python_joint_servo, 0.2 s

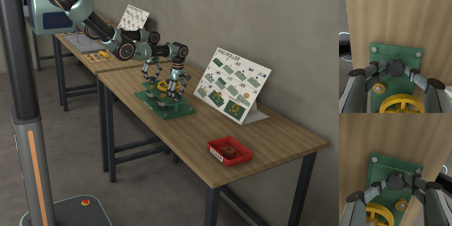R joints 38 -11 46 -9 -84 169, 598 -133 964, 0 0 -100, -95 -32 0, 34, tips 0 -27 146, 12 24 147, -12 24 147. L joints 36 -10 49 -8 -85 -169, 593 146 965, 0 0 -100, 100 8 0, 34, tips 0 27 145, 12 -24 147, -12 -24 147. Torso joints 945. Base. Camera -240 -1551 1687, 44 78 -45, 88 -48 3
right.servo_j([0.655, -0.187, 0.802, -0.149, -1.461, 2.947])
right.gripper.move(0.034)
right.move_thumb(0.000, -0.027, 0.146)
right.move_index(0.012, 0.024, 0.147)
right.move_middle(-0.012, 0.024, 0.147)
left.servo_j([0.629, -0.167, 0.854, -0.136, -1.490, -2.952])
left.gripper.move(0.034)
left.move_thumb(0.000, 0.027, 0.145)
left.move_index(0.012, -0.024, 0.147)
left.move_middle(-0.012, -0.024, 0.147)
torso.move(0.945)
base.move(0.000, 0.000, 0.000)

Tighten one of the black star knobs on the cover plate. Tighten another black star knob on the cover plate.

right.servo_j([0.655, -0.187, 0.801, -0.149, -1.460, 2.946])
right.gripper.move(0.039)
right.move_thumb(0.000, -0.029, 0.146)
right.move_index(0.012, 0.028, 0.147)
right.move_middle(-0.012, 0.028, 0.147)
left.servo_j([0.632, -0.167, 0.848, -0.137, -1.487, -2.950])
left.gripper.move(0.039)
left.move_thumb(0.000, 0.029, 0.145)
left.move_index(0.012, -0.028, 0.147)
left.move_middle(-0.012, -0.028, 0.147)
